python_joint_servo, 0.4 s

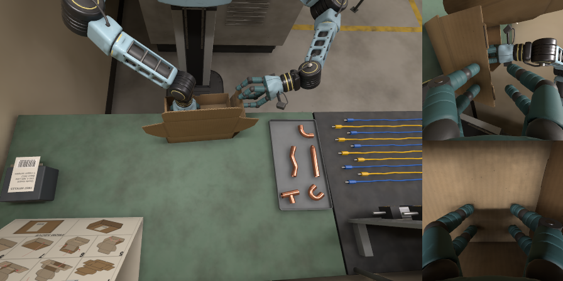R joints 95 15 -120 86 -82 62 -26, 471 -46 18, 0 0 -100, 6 -100 0, 51, tips 19 -34 131, 19 33 131, -19 33 131, -19 -33 131. L joints 31 65 -40 102 -50 58 -84, 463 158 157, 10 -91 -41, -10 -42 90, 38, tips 19 28 131, 19 -26 131, -19 -28 131, -19 28 131. Torso joints 720. Base. Camera 829 -11 795, -31 8 -95, 5 100 6
right.servo_j([1.659, 0.262, -2.097, 1.494, -1.433, 1.078, -0.457])
right.gripper.move(0.051)
right.move_thumb(0.019, -0.034, 0.131)
right.move_index(0.019, 0.033, 0.131)
right.move_middle(-0.019, 0.033, 0.131)
right.move_ring(-0.019, -0.033, 0.131)
left.servo_j([0.548, 1.127, -0.706, 1.785, -0.874, 1.020, -1.471])
left.gripper.move(0.038)
left.move_thumb(0.019, 0.028, 0.131)
left.move_index(0.019, -0.026, 0.131)
left.move_middle(-0.019, -0.028, 0.131)
left.move_ring(-0.019, 0.028, 0.131)
torso.move(0.720)
base.move(0.000, 0.000, 0.000)

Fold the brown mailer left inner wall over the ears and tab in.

right.servo_j([1.639, 0.257, -2.104, 1.476, -1.438, 1.064, -0.466])
right.gripper.move(0.048)
right.move_thumb(0.019, -0.033, 0.131)
right.move_index(0.019, 0.031, 0.131)
right.move_middle(-0.019, 0.030, 0.132)
right.move_ring(-0.019, -0.034, 0.131)
left.servo_j([0.374, 1.369, -0.626, 1.748, -0.719, 1.097, -1.693])
left.gripper.move(0.039)
left.move_index(0.019, -0.028, 0.131)
left.move_ring(-0.019, 0.028, 0.132)
torso.move(0.719)
